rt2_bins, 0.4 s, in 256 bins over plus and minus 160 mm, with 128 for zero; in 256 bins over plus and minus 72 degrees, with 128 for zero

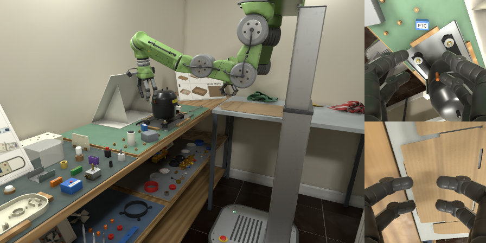R 368 -638 879, 0 4 -100, -99 12 0, 28, tips 18 -22 130, 18 22 130, -18 22 131, -18 -22 131. L 552 209 1005, -5 -14 -99, 83 -56 4, 46, tips 18 31 146, 18 -31 147, -18 -31 146, -18 31 146. Base. Camera -99 1232 1248, 40 -87 -29, -91 -42 2

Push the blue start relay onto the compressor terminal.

0 127 128 128 128 128 128 198 128 128 128 128 128 128 128 128 128 128 128 128 130 134 63 127 133 126 163 128 128 128 128 128 128 128 128 128 128 128 128 128 128 128
